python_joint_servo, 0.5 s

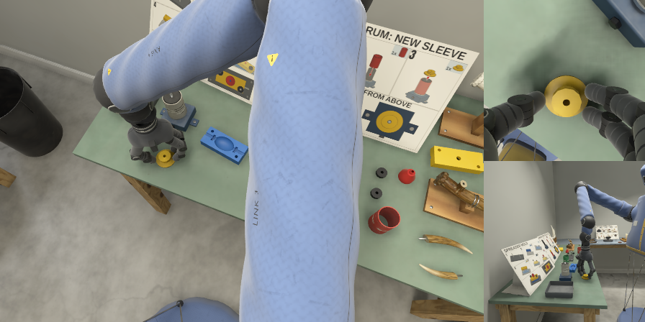R joints 118 -4 -129 108 -44 15 -102, 622 151 27, -1 0 -100, 50 -87 0, 44, tips 0 -34 176, 15 33 178, -15 33 178. Torso joints 627. Base. Camera 285 -169 901, 38 10 -92, 21 -98 -2
arm.servo_j([2.056, -0.063, -2.256, 1.887, -0.765, 0.266, -1.777])
arm.gripper.move(0.044)
arm.move_thumb(0.000, -0.034, 0.176)
arm.move_index(0.015, 0.033, 0.178)
arm.move_middle(-0.015, 0.033, 0.178)
torso.move(0.627)
base.move(0.000, 0.000, 0.000)

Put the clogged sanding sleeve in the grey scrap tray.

arm.servo_j([2.170, -0.025, -2.202, 1.897, -0.793, 0.386, -1.785])
arm.gripper.move(0.070)
arm.move_thumb(0.000, -0.047, 0.176)
arm.move_index(0.015, 0.046, 0.178)
arm.move_middle(-0.015, 0.046, 0.178)
torso.move(0.626)
